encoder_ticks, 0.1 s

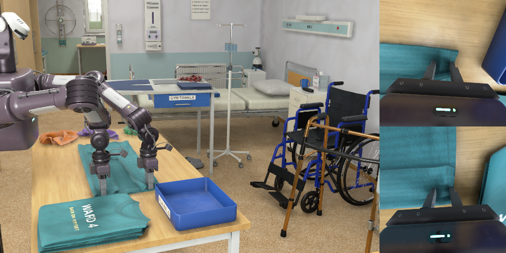R joints 105 25 -123 116 -60 1 -13, 380 -93 857, 0 0 -100, 18 -98 0, 34. L joints 95 -14 -126 48 -64 28 -13, 563 -60 857, 0 0 -100, 17 -99 0, 34. Torso joints 720. Base. Camera 446 -1615 1530, 17 95 -27, 98 -18 0
3246,2335,644,3373,1364,2061,1901,34,3130,1887,619,2594,1324,2361,1902,34,720,0,0,2048

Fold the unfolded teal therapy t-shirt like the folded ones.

3240,2325,647,3367,1365,2059,1907,25,3130,1892,616,2600,1321,2360,1899,24,719,0,0,2048
